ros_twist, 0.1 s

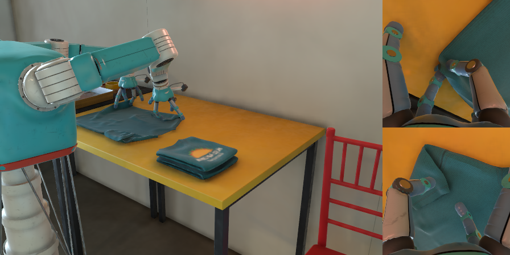R 591 -36 47, 28 13 -95, -96 -1 -28, 45, tips 0 -29 123, 96 0 109, 0 29 123, -96 0 108. L 610 246 24, 0 1 -100, 4 -100 -1, 1, tips 0 8 122, 75 0 122, 0 -6 121, -76 0 122. Base. Camera -354 -1146 534, 65 67 -36, 71 -70 -1

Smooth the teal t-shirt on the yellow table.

right_twist: {linear: {x: 0.000, y: 0.000, z: 0.000}, angular: {x: 0.00, y: 0.00, z: 0.00}}
right_gripper: {position: 0.045}
right_thumb: {thumb_x: 0.000, thumb_y: 0.000, thumb_z: 0.000}
right_index: {index_x: 0.000, index_y: 0.000, index_z: 0.000}
right_middle: {middle_x: 0.000, middle_y: 0.000, middle_z: 0.000}
right_ring: {ring_x: 0.000, ring_y: 0.000, ring_z: 0.000}
left_twist: {linear: {x: 0.008, y: -0.011, z: 0.000}, angular: {x: 0.00, y: 0.00, z: 0.00}}
left_gripper: {position: 0.000}
left_thumb: {thumb_x: 0.000, thumb_y: 0.000, thumb_z: 0.000}
left_index: {index_x: 0.000, index_y: 0.000, index_z: 0.000}
left_middle: {middle_x: 0.000, middle_y: 0.000, middle_z: 0.000}
left_ring: {ring_x: 0.000, ring_y: 0.000, ring_z: 0.000}
cmd_vel: {linear: {x: 0.000, y: 0.000}, angular: {z: 0.00}}
